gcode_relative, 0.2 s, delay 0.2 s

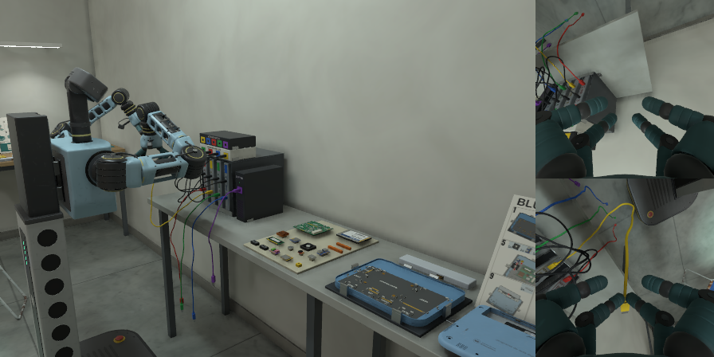R 333 82 981, 10 18 -98, -89 45 -1, 36, tips 19 -26 111, 19 26 111, -19 9 129, -19 -8 127. L 434 338 1055, 49 -18 -85, 34 94 0, 37, tips 19 27 111, 19 -26 111, -19 -19 131, -19 18 131. Base. Camera -317 -1495 1324, 60 77 -24, 79 -62 -1

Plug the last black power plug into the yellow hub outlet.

T1 G91 G1 X21.7 Y2.3 Z24.5 A1.6 B-0.1 C-13.1 S36.5
T2 G91 G1 X0.0 Y0.0 Z0.0 A0.0 B0.0 C0.0 S37.1
